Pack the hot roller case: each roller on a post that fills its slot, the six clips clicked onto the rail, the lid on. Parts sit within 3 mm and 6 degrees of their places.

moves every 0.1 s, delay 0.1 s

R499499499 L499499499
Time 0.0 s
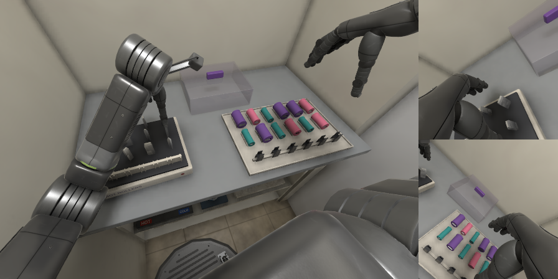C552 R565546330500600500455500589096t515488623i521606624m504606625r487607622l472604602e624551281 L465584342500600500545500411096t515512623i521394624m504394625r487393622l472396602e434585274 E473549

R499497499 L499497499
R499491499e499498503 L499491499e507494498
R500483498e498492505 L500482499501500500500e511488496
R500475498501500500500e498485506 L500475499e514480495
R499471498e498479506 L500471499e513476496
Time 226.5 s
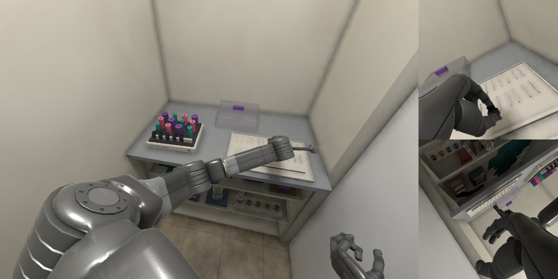C541 R596620286578500563443541571037t515520624i523573626m507573625r490540566l479539560e547631171 L574634385526595520481525405002t515466624i516441625m507456563r490457556l478458551e479604328 E544541

L442493516503499503500e449497510
L442493517503499504500e449494509
L442494516503499504500e449493506
L443494516503499503500e450490505
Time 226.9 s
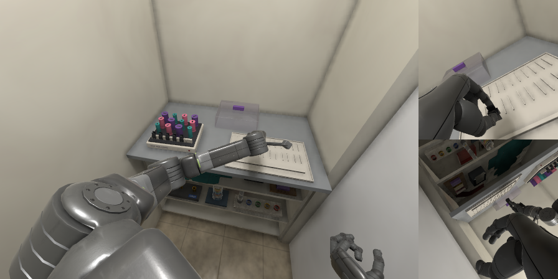C541 R596620286578500563443541571037t515520624i523573626m507573625r490540566l479539560e547631171 L552632391521595524481528406002t515466624i516441625m507456563r490457556l478458551e460603331 E544541

L442494516503499503500
L443493516503500503500
L443493516503499504500
L443493516503499504500
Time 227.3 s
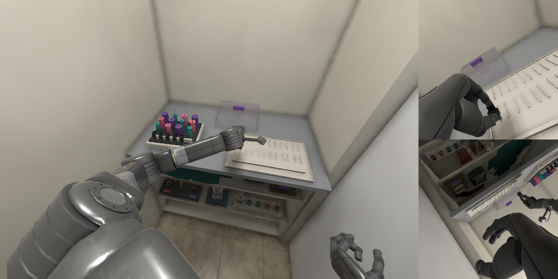C541 R596620286578500563443541571037t515520624i523573626m507573625r490540566l479539560e548631170 L530630397518594528481531407002t515466624i516441625m507456563r490457556l478458551e441597331 E544541

L442493517504499504500
L443494517504500503500e454470497
L443493516503499503500
L443494516502499503500
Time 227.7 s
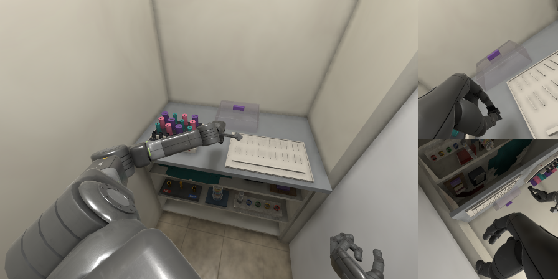C541 R596620286578500563443541571037t515520624i523573626m507573625r490540566l479539560e548631170 L508628404513594533480535408002t515466624i516441625m507456563r490457556l478458551e424587330 E544541

L442494516502499503500
L441495515502499502500
L443497514t503485495i502514495m500499500
L452504513501500501500
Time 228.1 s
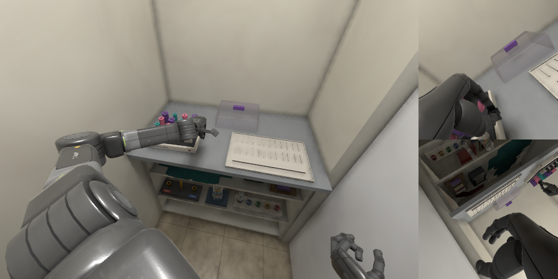C541 R596620285578500563443541571037t515520624i523573626m507573625r490540566l479539560e548631170 L486626410510593535480536409002t515466624i516441625m507455563r490457556l478458551e411571327 E544541

L462511512
L478511507
hold
hold
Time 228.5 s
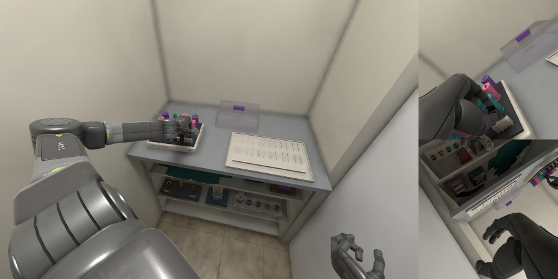C541 R596620285578500563443541571037t515520624i523573626m507573625r490540566l479539560e548631170 L473629414510593536480537409003t516466624i516441625m507455563r490457556l478458551e408565326 E544541

hold
hold
hold
L502499500
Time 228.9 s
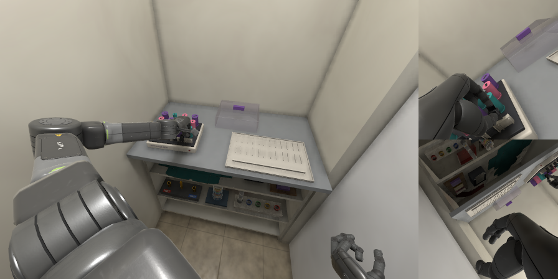C541 R596620285578500563443541571037t515520624i523573626m507573625r490540566l479539560e548631170 L473629414509593536480537409003t516466624i516441625m507455563r490457556l478458551e408565326 E544541

L503500500
hold
hold
hold
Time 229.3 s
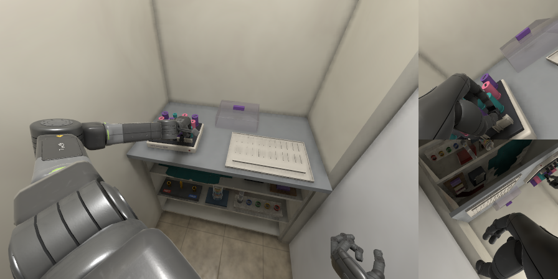C541 R596620285578500563443541571037t515520624i523573626m507573625r490540566l479539560e548631170 L474630414509593536480537409003t516466624i516441625m507455563r490457556l478458551e408566326 E544541

L501503499
L501508499
L501510499
L501507500
L501503502
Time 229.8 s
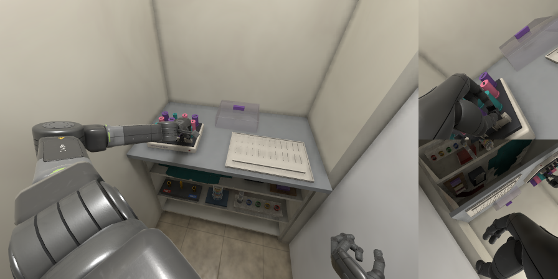C541 R596620285578500563443541571037t515520624i523573626m507573625r490540566l479539560e548631170 L474632414509593536480537409003t516466624i516441625m507455563r490457556l478458551e409569326 E544541

L502501506499500500500
L502500508493498501500
L503500509486496502500
L506499506483496503500
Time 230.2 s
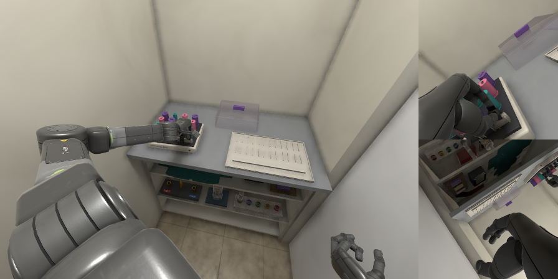C541 R596620285578500563443541571037t515520624i523573626m507573625r490540566l479539560e548631171 L474634416508595531481532407003t516466624i516441625m507455563r490457556l478458551e411571328 E544541

L508499503485497503500
L506501500490498501500
L502503500494499498500
L496505501495499492500
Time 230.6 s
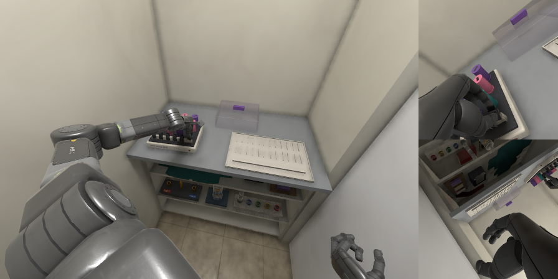C541 R596620285578500563443541571037t515520624i523573626m507573625r490540566l479539560e548631170 L475634416505599514484515402003t515465624i516441625m507455563r490457556l478458551e415573330 E544541

L493504502495500486500
L493502501497500488500
L497499500499500493500
hold
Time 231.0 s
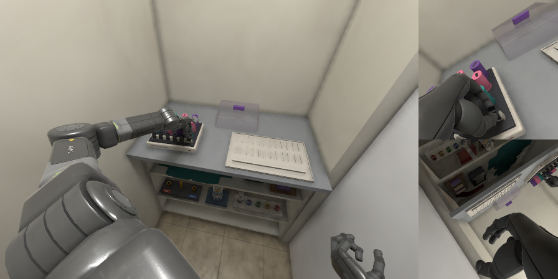C541 R596620285578500563443542571037t515520624i523573626m507573625r490540566l479539560e548631170 L474636417519598510486512402003t515465624i516441625m507455563r490457556l478458551e413571329 E544541

hold
hold
hold
hold
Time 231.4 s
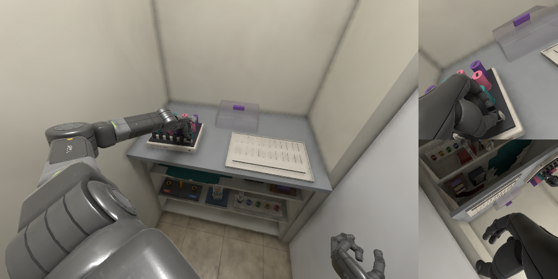C541 R596620285578500563443541571037t515520624i523573626m507573625r490540566l479539560e548631170 L474635417520598510486512402003t515465624i516441625m507455563r490457556l478458551e413571329 E544541

hold
L500498499
hold
hold
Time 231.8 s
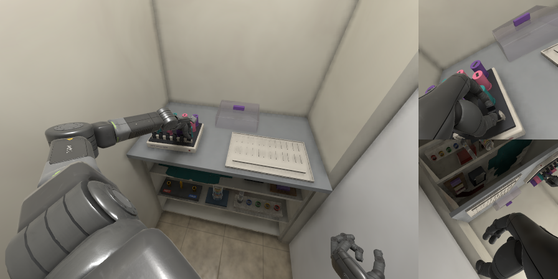C541 R596620285578500563443542571037t515520624i523573626m507573625r490540566l479539560e548631170 L474635417520598510486512402003t515465624i516441625m507455563r490457556l478458551e413571329 E544541

hold
L498504500499500496500t504476491i504522491l500500501
L496510501498500492500t505470486i505528486
L496516501498500492500t505470486
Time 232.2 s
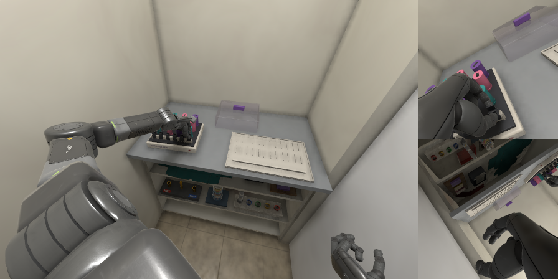C541 R596620285578500563443541571037t515520624i523573626m507573625r490540566l479539560e548631170 L473636417522597509487512402002t515465624i516441625m507455563r490457556l478458551e412571329 E544541

L499517500t505470485i506530485l501500500
L500513499t504470486
L501511499
L501503499
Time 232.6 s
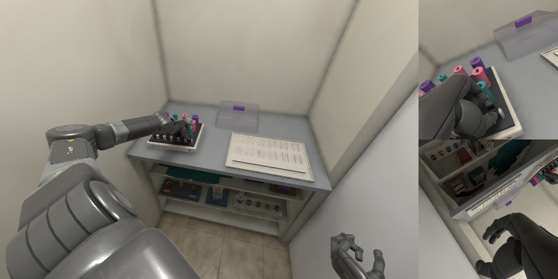C541 R596620286578500563443541571037t515520624i523573626m507573625r490540566l479539560e548631172 L473639418529595509487513402001t516464623i516441625m507455563r490457556l478458551e413572330 E544541

L501495499
L501494499
hold
hold
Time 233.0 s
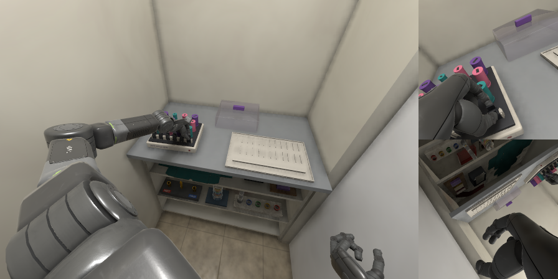C541 R596620285578500563443542571037t515520624i523573626m507573625r490540566l479539560e548631170 L472638417528596507487511401001t516464623i516441625m507455563r490457556l478458551e412570328 E544541

hold
L502495499
Lt502484494i503516494
L501496498t501500500i500501500
Lt500501500i500499500
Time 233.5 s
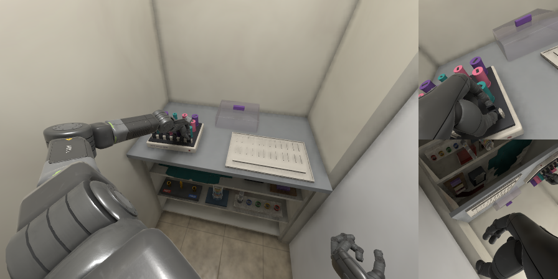C541 R596620285578500563443542571037t515520624i523573626m507573625r490540566l479539560e548631170 L473638417528596507487511401003t516465624i516440625m507455563r490457556l478458551e412571328 E544541

L501495498t500501500i499499500
L501488497t500499499i500501499
L501476495t500500499i500501499
L507464495500500501500t500508500i500495499m500500502r500501502l500501501
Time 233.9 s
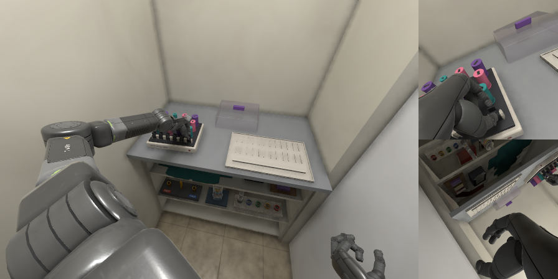C541 R596620285578500563443541571037t515520624i523573626m507573625r490540566l479539560e548631170 L473633416528596508487512401003t516465623i516439625m507455563r490457556l478458551e411567328 E544541

L518459499499502503500t500514501i500487500m500502504r500501504
L534467501497504506500t499518501i499482501m500502508l500502505e517513510
L549481500496506509500t499514501i499488501m500500506r500501506l500501504
L558492498496507511500m500500506l501502504
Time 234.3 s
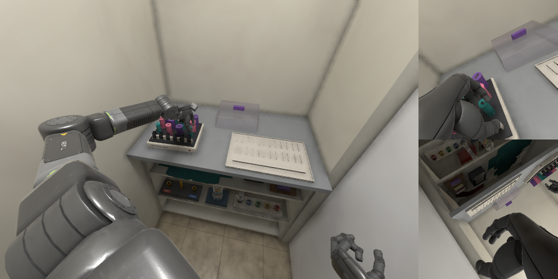C541 R596620285578500563443541571037t515520624i523573626m507573625r490540566l479539560e548631171 L483622416522597504483508402028t515482624i515422625m507456570r490459560l478460555e416570332 E544541

L561497497496508512500m500500504r499500504l501501503
L561497497496508512500r500500502
L560497497496508512500r500500502l500500502
L560496496495508511500
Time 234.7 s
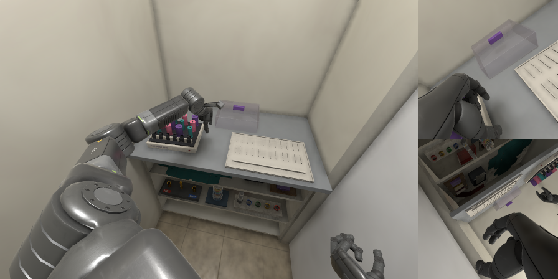C541 R596620285578500563443542571037t515520624i523573626m507573625r490540566l479539560e548631170 L504621415507600497472499404032t515486625i515421626m507456574r490459565l479461558e436580339 E544541

L560496496495508511500l500500501
L560496495496508512500
L560497495496508512500
L559497496496507512500
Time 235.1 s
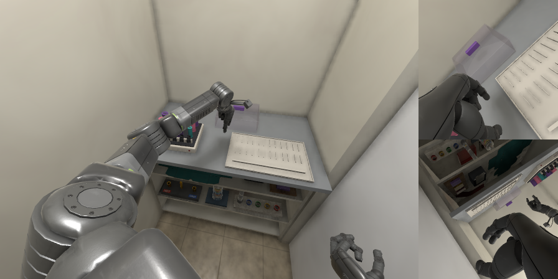C541 R596620285578500563443542571037t515520624i523573626m507573625r490540566l479539560e547631170 L526620413491599491463488408032t515486625i515421626m507456574r490459565l479461559e462579344 E544541

L559498496496507511500
L549497496498506509500
L527497497499504506500
L507498499
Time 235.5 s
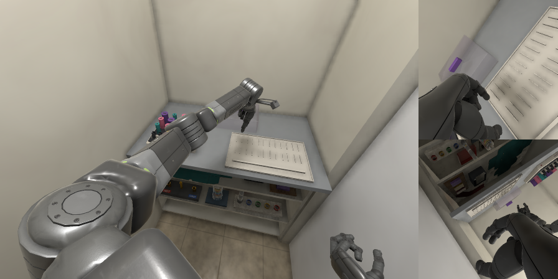C541 R596620286578500563443541571037t515520624i523573626m507573625r490540566l479539560e547631170 L543619412478597488458480412032t515486625i515421626m507456574r490459565l479461559e486572343 E544541

hold
hold
hold
hold
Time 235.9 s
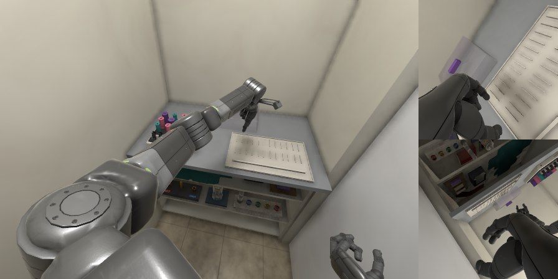C541 R596620286578500563443542571037t515520624i523573626m507573625r490540566l479539560e547631170 L543619412478597488458479412032t515486625i515421626m507456574r490459565l479461559e487572342 E544541

Li501498500m500500501
Lt500506501i502491501m499499512
Lt500515501i505484501m498491532
Lt500522499i507478499m499462547
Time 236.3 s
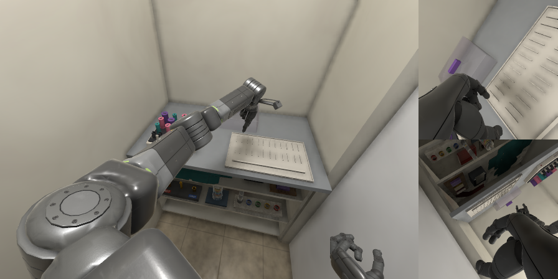C541 R596620286578500563443541571037t515520624i523573626m507573625r490540566l479539560e547631170 L543619412478597488458480412043t515492626i517412627m506456588r490459565l479461559e486572342 E544541

Lt501520498m500441538
Li504489498m502454519
Lm502474502
Lm501488499
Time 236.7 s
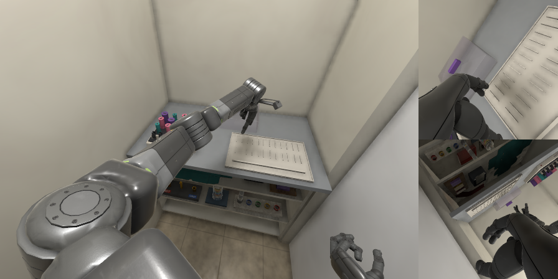C541 R596620286578500563443541571037t515520624i523573626m507573625r490540566l479539560e547631170 L543619412478597488458480412096t515512623i523395624m506401626r490459565l479461559e486572342 E544541

hold
Lm500496500 B502501501
B510506504
L500499499 B521512509
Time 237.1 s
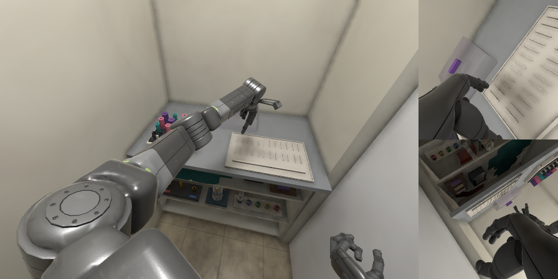C541 R596620286578500563443541571037t515520624i523573626m507573625r490540566l479539560e548631172 L543619413478597488458480412096t516512623i523396625m507394625r490459565l479461559e487572344 E544541

B532519514
B541525518
B549530521
B554533523
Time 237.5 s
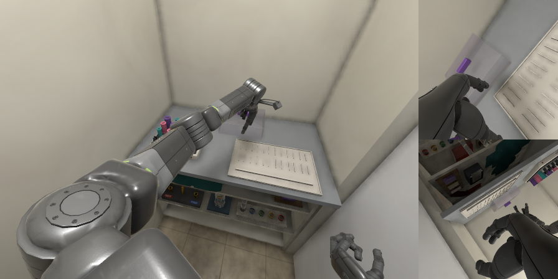C541 R596620286578500563443541571037t515520624i523573626m507573625r490540566l479539560e547631171 L543619413478597488458480412096t516512623i523396625m507394625r490459565l479461559e487572343 E544541

B557535525
B558536525
B556535524
B553533523
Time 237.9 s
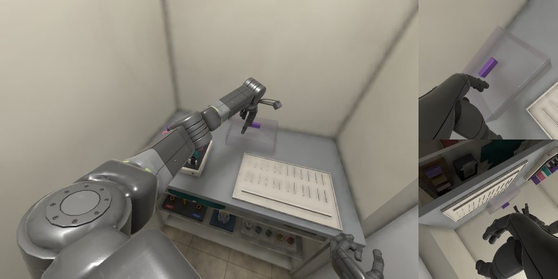C541 R596620285578500563443541571037t515520624i523573626m507573625r490540566l479539560e546631166 L543620412478597488458480412096t516512623i523396625m507394625r490459565l479461559e486572339 E544541

B548529521
B541524518
B530518513
B520512508
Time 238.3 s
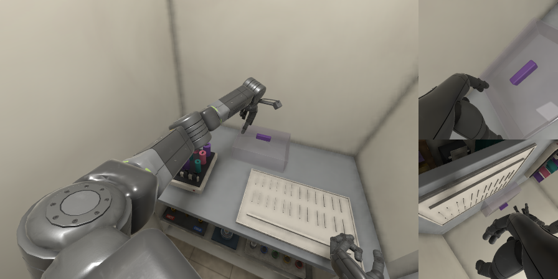C541 R596620284578500563443542571037t515520624i523573626m507573625r490540566l479539560e546630168 L543620411478597488458479412096t516512623i523396625m507394625r490459565l479461559e485572341 E544541

B509506504
hold
hold
hold
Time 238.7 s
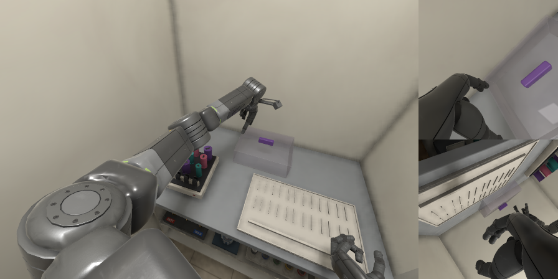C541 R596620285578500563443541571037t515520624i523573626m507573625r490540566l479539560e547630170 L543619412478597488458480412096t516512623i523396625m507394625r490459565l479461559e486572343 E544541

hold
hold
hold
hold
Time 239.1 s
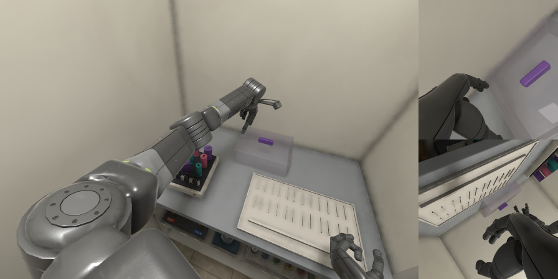C541 R596620286578500563443542571037t515520624i523573626m507573625r490540566l479539560e547631170 L543620412478597488458479412096t516512623i523396625m507394625r490459565l479461559e486572342 E544541

hold
hold
hold
hold
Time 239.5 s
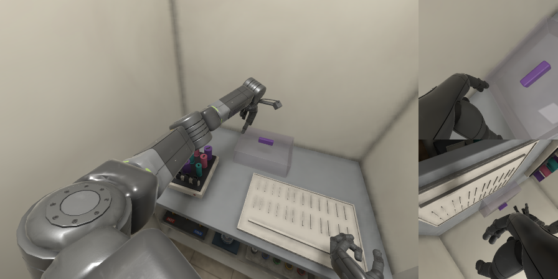C541 R596620286578500563443541571037t515520624i523573626m507573625r490540566l479539560e547631170 L543619412478597488458480412096t516512623i523396625m507394625r490459565l479461559e486572343 E544541

hold
Le503506497
L500497498e506509495
L500498498e509512493
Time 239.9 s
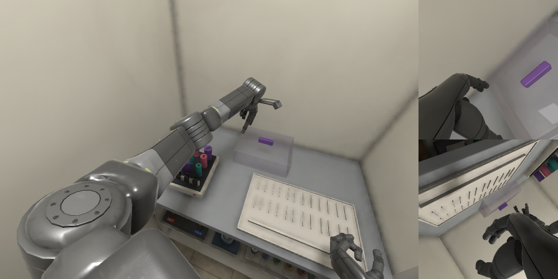C541 R596620286578500563443542571037t515520624i523573626m507573625r490540566l479539560e547631170 L543619412478597488458480412096t516512623i523396625m507394625r490459565l479461559e487574342 E544541

Le509510493
Le510510493
Le510508493
hold
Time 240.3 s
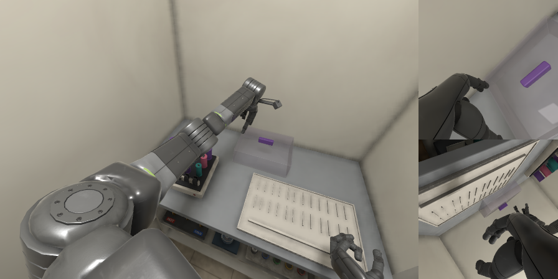C541 R596620286578500563443541571037t515520624i523573626m507573625r490540566l479539560e547631170 L543619412478597488458480412096t516512623i523396625m507394625r490459565l479461559e491577339 E544541

hold
hold
L515500494503499495500t499494501i500502500m500502500e504511494
L530501490506497490500t499489501i500507500m500507500e506518490
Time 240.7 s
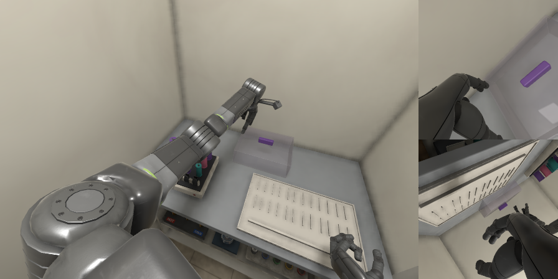C541 R596620286578500563443542571037t515520624i523573626m507573625r490540566l479539560e547631170 L544619412480597489458481411096t515511623i523397625m507394625r490459565l479461559e492579338 E544541

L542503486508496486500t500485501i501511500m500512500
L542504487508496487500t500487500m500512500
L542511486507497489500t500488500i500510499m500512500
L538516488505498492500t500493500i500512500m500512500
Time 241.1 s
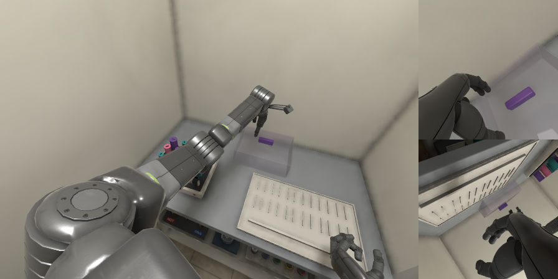C541 R596620286578500563443541571037t515520624i523573626m507573625r490540566l479539560e547631171 L560622408496600498460496408070t515494624i524409625m506408625r490459565l479461559e496585334 E544541

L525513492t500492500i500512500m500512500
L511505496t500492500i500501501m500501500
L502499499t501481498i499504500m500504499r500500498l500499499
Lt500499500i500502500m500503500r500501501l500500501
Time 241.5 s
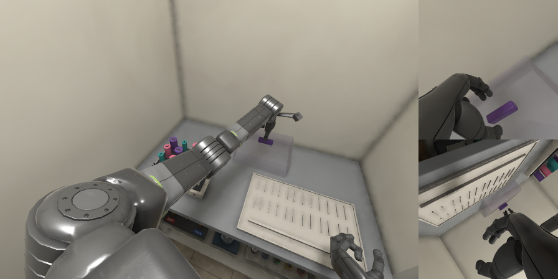C541 R596620286578500563443541571037t515520624i523573626m507573625r490540566l479539560e547631171 L567625406500600500461500408051t515482624i524417626m507416625r490459565l478461559e499586331 E544541

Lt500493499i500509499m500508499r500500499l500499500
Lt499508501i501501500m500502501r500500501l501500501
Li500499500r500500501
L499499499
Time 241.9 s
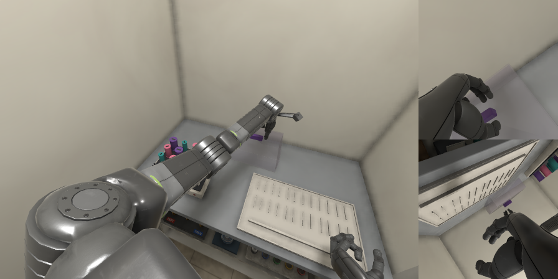C541 R596620286578500563443541571037t515520624i523573626m507573625r490540566l479539560e547631171 L567625406500600500461500408046t515483624i524422625m507421625r490460565l479461559e499586331 E544541

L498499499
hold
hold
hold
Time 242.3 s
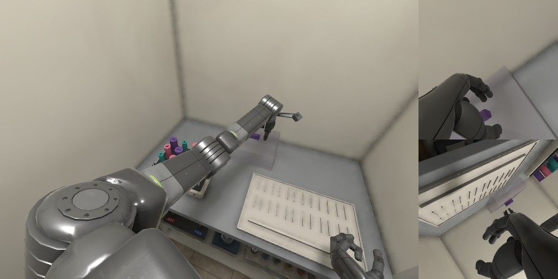C541 R596620286578500563443541571037t515520624i523573626m507573625r490540566l479539560e547631170 L567625406500600500461500408049t514485625i524421625m507421626r490460566l479461560e499586331 E544541

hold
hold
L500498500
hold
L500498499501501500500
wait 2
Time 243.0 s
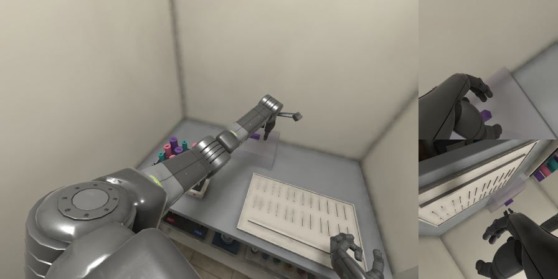C541 R596620286578500563443541571037t515520624i523573626m507573625r490540566l479539560e547631170 L567625406500600500460500408049t514485625i524421625m507421626r490460566l479461560e499586331 E544541

hold
L487499509
L475499519
L465499527499500500500
L467499526499501499500
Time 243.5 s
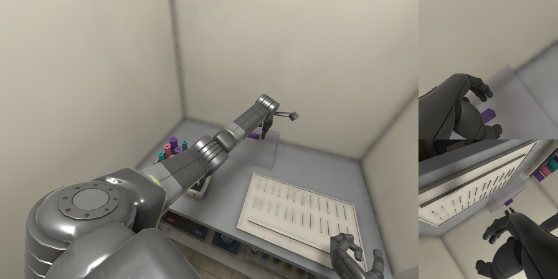C541 R596620286578500563443541571037t515520624i523573626m507573625r490540566l479539560e547631171 L561626411500600501460500408049t515485625i524421625m507421626r490460566l479461560e495586334 E544541

L477498517
hold
hold
L501499498
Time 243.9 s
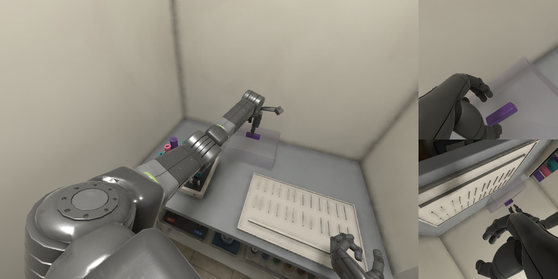C541 R596620286578500563443542571037t515520624i523573626m507573625r490540566l479539560e547631170 L554625417501600500459500409049t515485625i524421625m506421626r490460566l479461560e493584335 E544541

hold
L500499499
L500502499500499500500t500494500i500505500m500506500
L500509498500498501500t500488500i500511500m500512500
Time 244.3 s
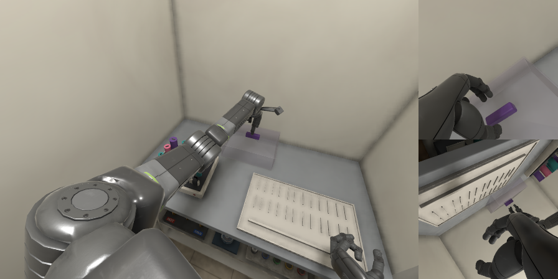C541 R596620286578500563443541571037t515520624i523573626m507573625r490540566l479539560e547631170 L554626417500600500460500409049t515485625i524421625m506421626r490460566l479461560e493584336 E544541

L500516498t500487500i500512500m500513500
L500520498501499500500t501498499i500501500m500502499
L500518499t501492498i500504499m500504498r500500499l500500499
L500514499t500497500i500504500m500503500r499500500l499500500
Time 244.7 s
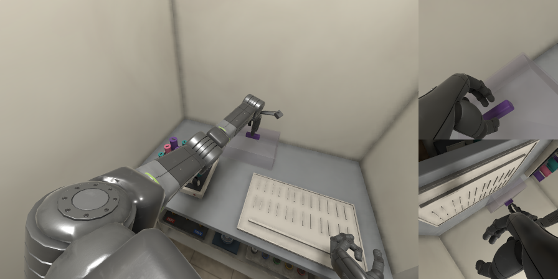C541 R596620286578500563443541571037t515520624i523573626m507573625r490540566l479539560e547631170 L554632417500600500461500408029t515475624i524430625m506431625r490460566l479461560e493586334 E544541

L500508499500500500500t500494499i500505499m500505499r500500499l500500499
Lt501490498i499505499m500506499r500500497l500500498
Lt500501500i500499500m499500500r500500501l501500500
Lt500496499i500502500m500502500r500499500
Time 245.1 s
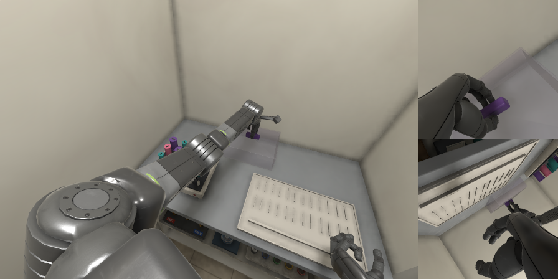C541 R596620286578500563443541571037t515520624i523573626m507573625r490540566l479539560e547631170 L554635417500600500461500408016t515468623i523436624m507437624r490460564l479461558e494586334 E544541

Lt501490497i500505499m500505498r500499498l500499498
Lt501485495i499508498m500507497r500500497l501500497
L499495499r500500497l501500497
L499489499t501487496m499507498r500500497l501500498
